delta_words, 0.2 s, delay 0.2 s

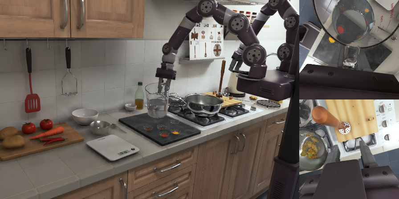R 591 291 1809, -19 94 29, 85 0 53, 50. L 93 365 1361, -10 97 -20, -90 0 44, 26. Base. Camera 603, 2 29 96, 100 -6 0

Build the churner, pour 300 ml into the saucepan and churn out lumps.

R left 1 up 1 near 2 tipaway 0 L left 1 up 2 near 2 tipnear 1 close 26 B500488500
